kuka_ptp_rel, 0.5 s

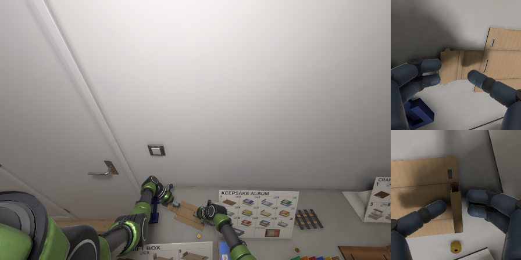R joints -30 7 58 38 -45 104, 435 23 3, 6 -7 -100, -15 -99 6, 26, tips 0 -21 129, 12 22 131, -12 22 131. L joints 18 17 44 43 -89 50, 472 250 18, -1 -17 -99, -16 -97 17, 34, tips 0 24 130, 12 -27 132, -12 -28 133. Torso joints 831. Base. Camera 113 19 1043, 72 15 -67, 20 -98 0

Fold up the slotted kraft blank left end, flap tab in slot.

R: PTP_REL {A1 -0.05, A2 0.21, A3 -0.28, A4 -0.04, A5 0.04, A6 0.06}
R: GRIP(42.0)
R: SET_thumb({thumb_x 0.0, thumb_y -2.7, thumb_z 0.0})
L: PTP_REL {A1 1.30, A2 0.69, A3 -0.28, A4 -0.59, A5 -1.14, A6 -0.53}
L: GRIP(24.2)
L: SET_index({index_x 0.0, index_y 3.8, index_z -1.6})
L: SET_middle({middle_x 0.0, middle_y 3.3, middle_z -1.6})
